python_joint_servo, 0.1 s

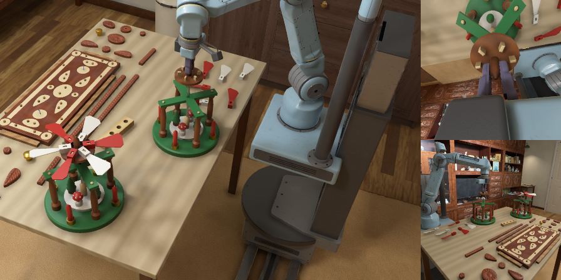R joints -37 16 12 85 -32 95 20, 386 341 272, 0 0 -100, 2 -100 0, 14. Torso joints 373. Base. Camera -42 1494 1163, 20 -69 -69, -93 -35 8
arm.servo_j([-0.652, 0.275, 0.207, 1.484, -0.560, 1.659, 0.346])
arm.gripper.move(0.014)
torso.move(0.373)
base.move(0.000, 0.000, 0.000)

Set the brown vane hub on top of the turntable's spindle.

arm.servo_j([-0.654, 0.275, 0.209, 1.492, -0.554, 1.648, 0.355])
arm.gripper.move(0.000)
